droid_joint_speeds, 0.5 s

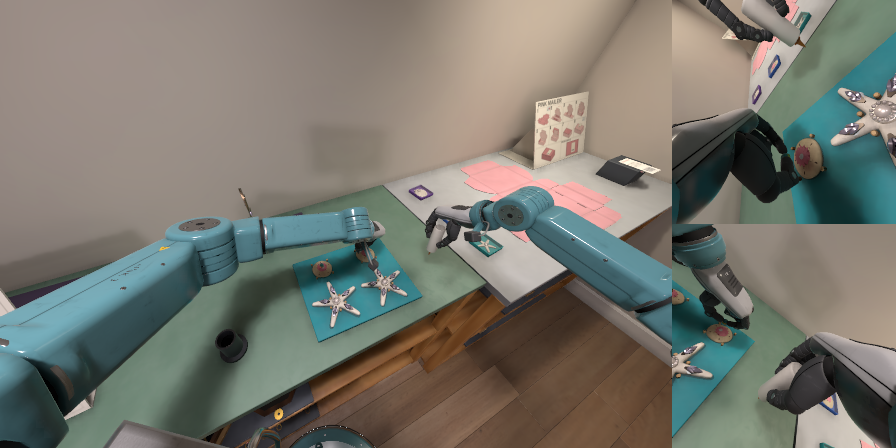R joints 67 41 -62 87 64 -55 12, 603 -178 122, 1 9 -100, 87 50 5, 21, tips 15 27 124, 21 63 125, 4 63 125. L joints 74 10 -87 71 33 -56 32, 609 6 45, 19 24 -95, -79 61 0, 2, tips 17 -34 106, 18 -57 108, 7 -45 62. Torso joints 291. Base. Head 10 44. Camera 155 14 570, 71 13 -70, 18 -98 0

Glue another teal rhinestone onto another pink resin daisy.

[0.00, 0.00, 0.00, 0.00, 0.00, 0.00, 0.00, 0.94, 0.000, 0.000, 0.000, 0.000, 0.000, 0.000, 0.000, 0.000, 0.000, -0.02, -0.01, 0.00, -0.03, -0.02, 0.02, 0.00, 1.00, -0.002, -0.001, 0.000, 0.000, 0.000, 0.000, 0.000, 0.000, 0.000, 0.000, 0.000, 0.000, 0.000, 0.00, 0.00]
